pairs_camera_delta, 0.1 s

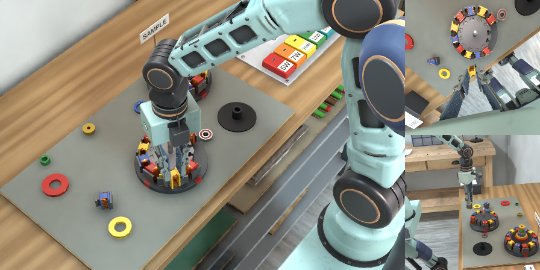R -58 66 1207, 0 64 77, 91 -32 27, 19. Base. Camera 1106, 0 -64 -77

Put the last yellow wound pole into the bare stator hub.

position x=+13 y=-18 z=+15 rotation rx=+0.5 ry=+5.7 rz=+6.9 grip=-19 | base forward=+0 left=+0 turn_left=+0.0
